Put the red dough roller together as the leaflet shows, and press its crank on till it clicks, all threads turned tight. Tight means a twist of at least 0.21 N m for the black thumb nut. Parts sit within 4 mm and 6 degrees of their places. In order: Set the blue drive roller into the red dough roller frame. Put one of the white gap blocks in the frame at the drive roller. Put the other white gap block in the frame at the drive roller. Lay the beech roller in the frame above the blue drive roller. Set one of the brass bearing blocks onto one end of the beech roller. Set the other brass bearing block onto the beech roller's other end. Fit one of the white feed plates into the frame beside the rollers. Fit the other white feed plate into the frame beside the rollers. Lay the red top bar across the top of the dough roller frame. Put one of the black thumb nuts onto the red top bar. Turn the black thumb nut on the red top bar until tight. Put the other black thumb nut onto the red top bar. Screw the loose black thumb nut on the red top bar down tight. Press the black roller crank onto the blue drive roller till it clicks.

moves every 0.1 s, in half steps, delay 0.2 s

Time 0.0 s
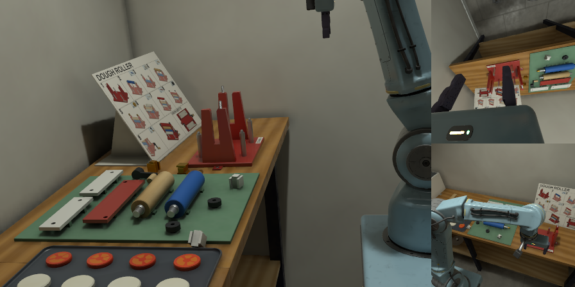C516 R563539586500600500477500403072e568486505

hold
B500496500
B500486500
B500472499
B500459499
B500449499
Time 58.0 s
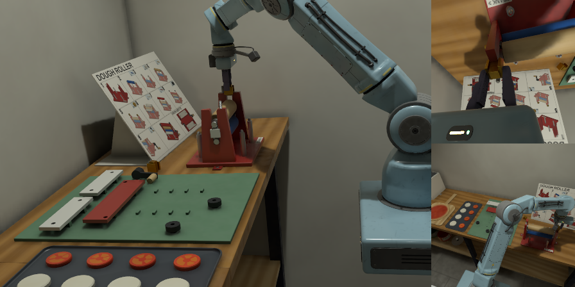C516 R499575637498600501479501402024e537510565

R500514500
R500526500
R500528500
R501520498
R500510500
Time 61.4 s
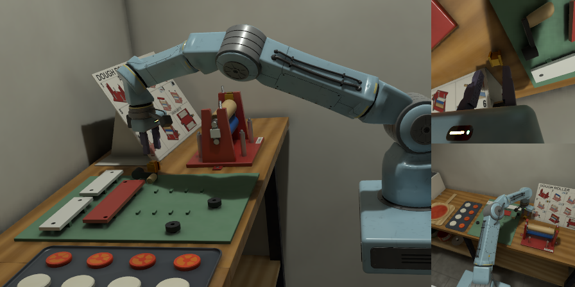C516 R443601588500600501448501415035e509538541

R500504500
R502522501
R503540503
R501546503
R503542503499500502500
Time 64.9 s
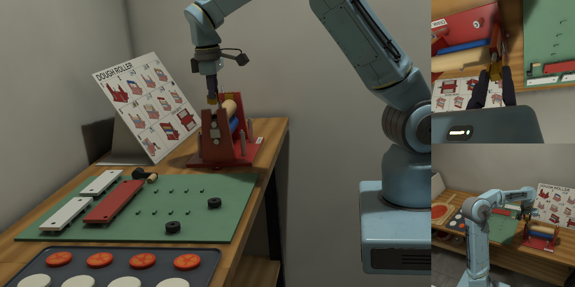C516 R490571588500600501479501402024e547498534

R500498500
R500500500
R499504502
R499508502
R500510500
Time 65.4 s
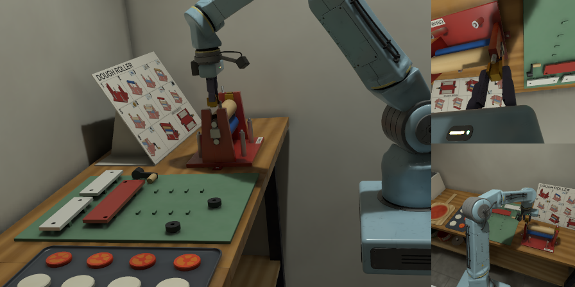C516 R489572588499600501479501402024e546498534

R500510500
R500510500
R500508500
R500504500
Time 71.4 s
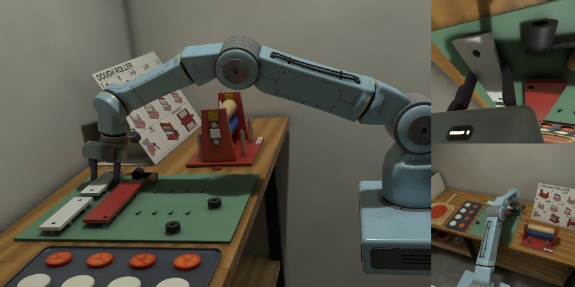C516 R422612568483598504596518479047e507543544

R555444529
R577440538
R589438546
R593440547
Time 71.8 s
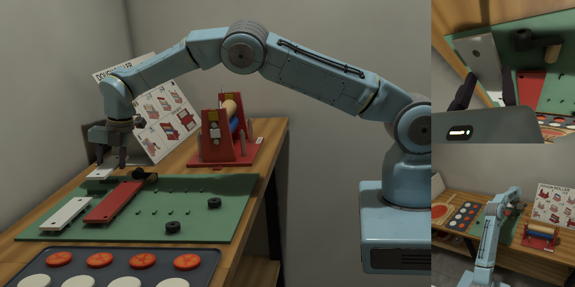C516 R431600572483598504596518479047e516527544

R595442548
R595440548
R595440548
R595440548
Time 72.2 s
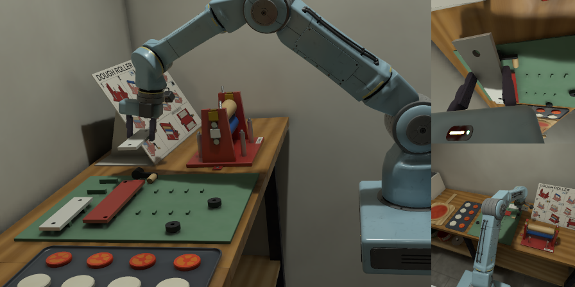C516 R450589581483598504596518479047e528513547

R593442547
R594446550e569456505
R598452551
R600464552
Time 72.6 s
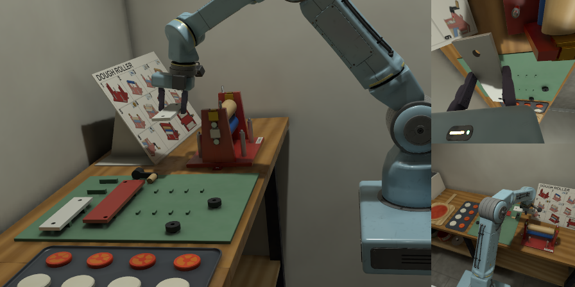C516 R471576592483598504596518479047e545500550

R605476554
R605490554
R605504554
R594522550
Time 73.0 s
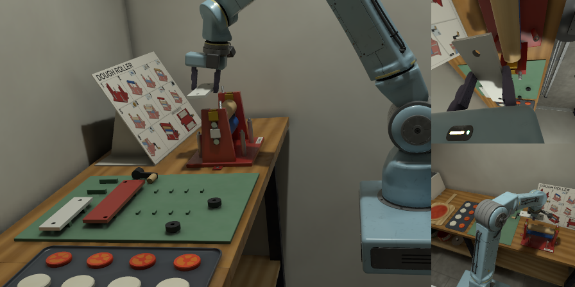C516 R493568603483598504596518479047e560492551

R576538540
R548556524
R521572511
R505578504
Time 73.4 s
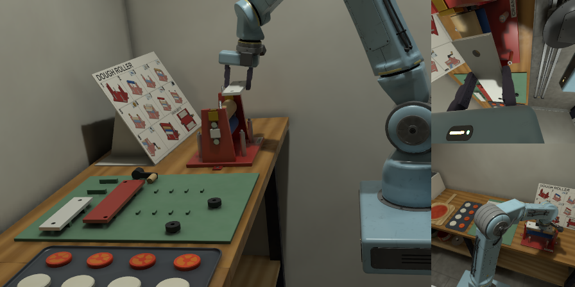C516 R514572614483598504596517479047e569489554

R500572500e465518518
R501562498
R500546500
R500524500
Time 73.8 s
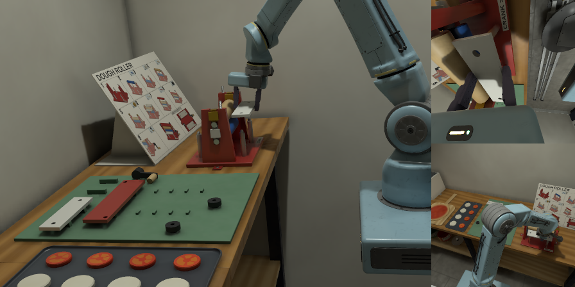C516 R517589615483599504596517479047e564492559

R500506500
hold
hold
R500500500
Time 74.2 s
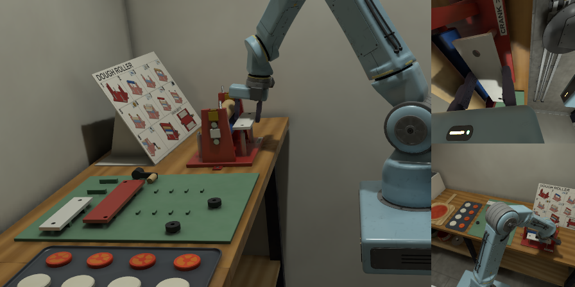C516 R516595615483599504596517479047e561494561

R497504501500502500500
R496508500
R497510501
R500510500
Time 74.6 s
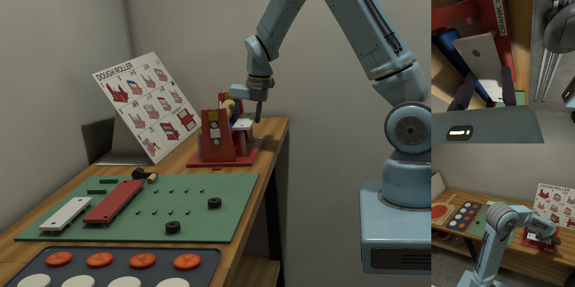C516 R516596615483599504596517479047e560494561

R500510500
R500508500500500500510
R500506500500500500505
R501502498
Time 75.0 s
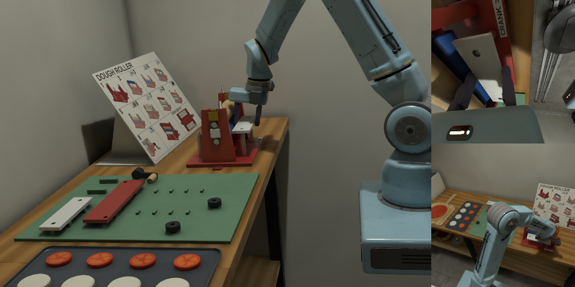C516 R516598615484599504596517479048e559495562

R498500499
hold
hold
hold
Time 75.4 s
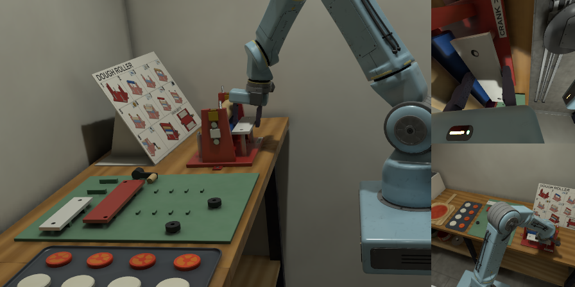C516 R516598615483599504596517479052e559495562

hold
R504478500
R508454497
R508428490
R499414482
R474414468
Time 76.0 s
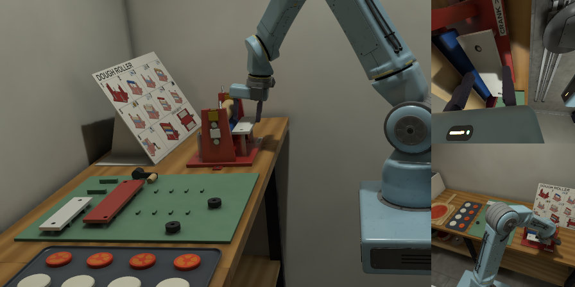C516 R517593615483599504596517479052e562493560

R448422453500500500508
R427436442
R419446434
R414464430
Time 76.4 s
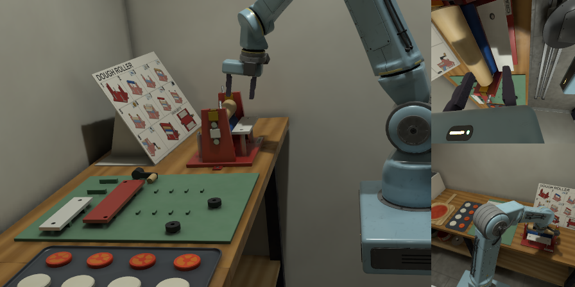C516 R510573606483598505596518478056e569489550

R413478427
R410490426
R408500425e445518475
R409508428
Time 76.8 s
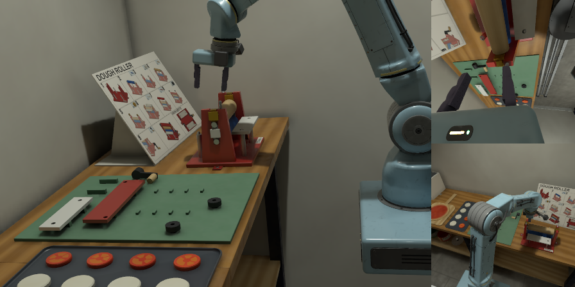C516 R493566593483598505596517478060e565490547

R411514428
R412522429
R414532430
R416542431
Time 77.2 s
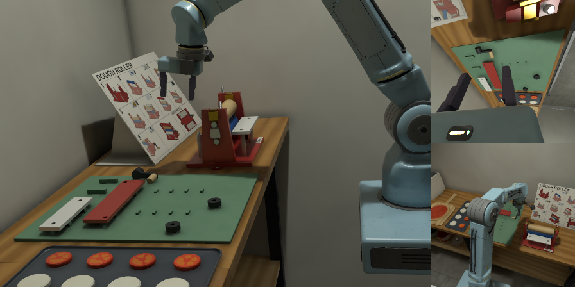C516 R473567576483598505596517478060e552495542

R417550433
R419554434
R419554434e431562469
R419556434e431568467
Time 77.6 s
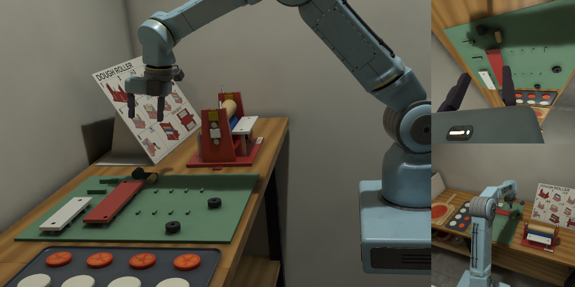C516 R454576561483598505596517478060e537504537

R419556434e432574470
R421556435500498500500
R423556436
R426552439
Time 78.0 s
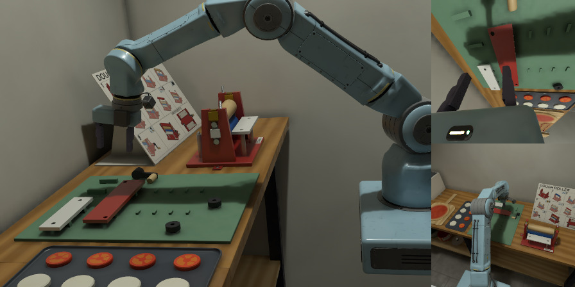C516 R436588546483598505596517478060e522519530

R435548447
R455542466
R476534486
R491518496
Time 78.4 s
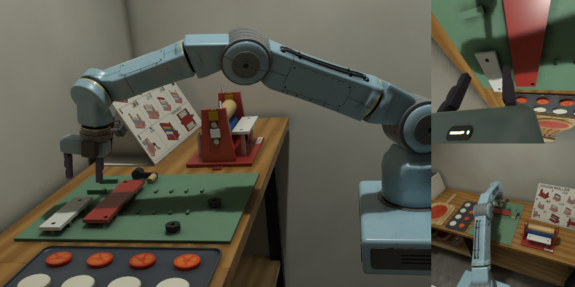C516 R419600533484599505596517479060e508540526

hold
hold
hold
R497518503
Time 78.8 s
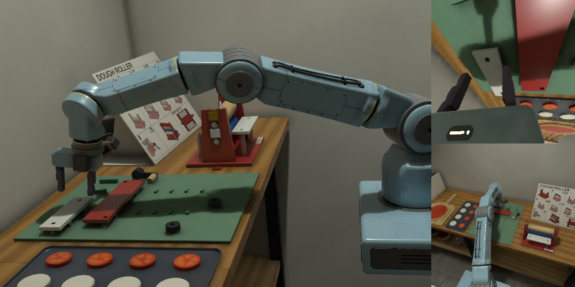C516 R416604531483599505596517479060e505546526

R492534503
R490538504
R492532503
R495518502
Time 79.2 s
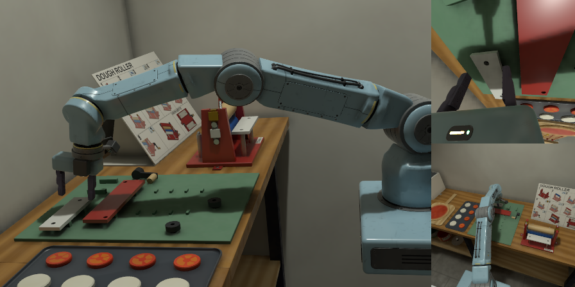C516 R415608531483598505596517479060e505549526

R497506501
hold
R500500500500500500479
hold
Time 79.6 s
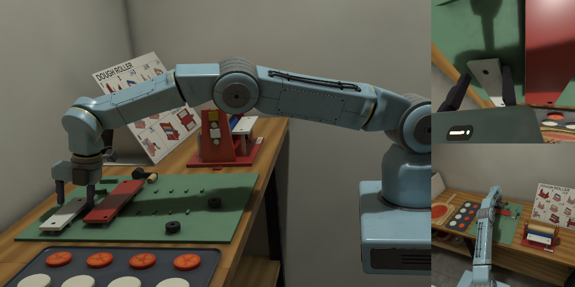C516 R414612532483598505596517479060e503552527

hold
hold
hold
hold
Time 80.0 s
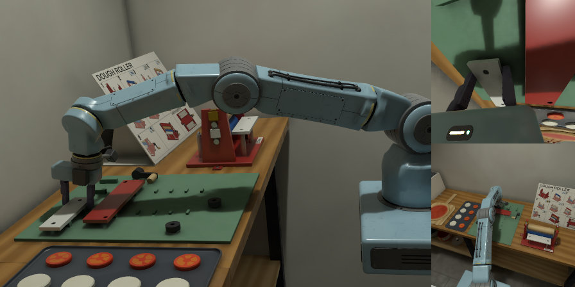C516 R414612532483598505596517479048e503552527

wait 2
R501482503500502500500
R504462506498508499500
R517452522496522498500
R531454541493540497500
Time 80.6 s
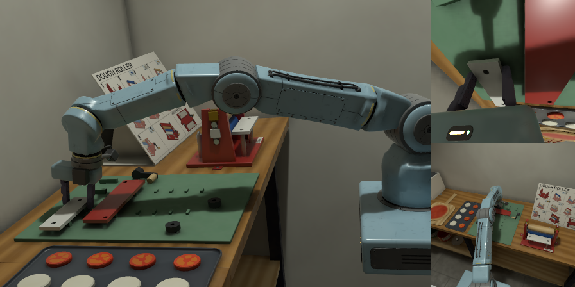C516 R414610532484599505596517478048e504551527

R545454560489560495500
R553456572489576495500
R557460576490584494500e528444511
R557460576490590492500e524456510
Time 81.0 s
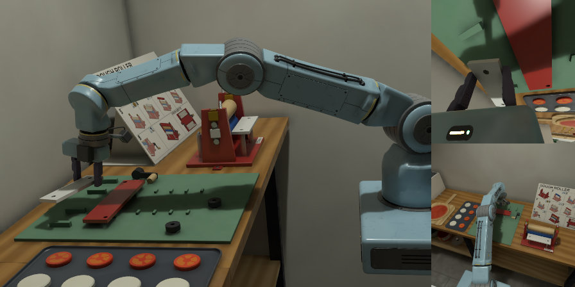C516 R422600542487599503582513444048e509537530

R553462572490592492500e520466510
R552464569492590492500
R550464566495590491500
R550466566496590490500
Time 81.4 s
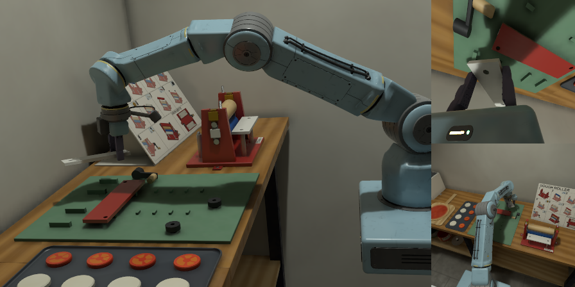C516 R433592557493600502535504407048e513530532

R550468566498590490500
R548472567500590489500
R552476569500592489500e499502513
R553486572502590490500
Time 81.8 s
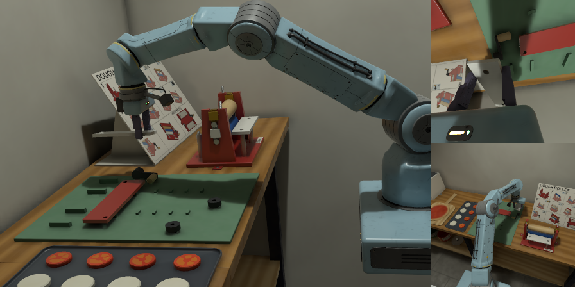C516 R446584573501600500459501409048e517525536

R556496575505590489500
R557506578505590487500
R559520578507586488500
R559530578509582489500
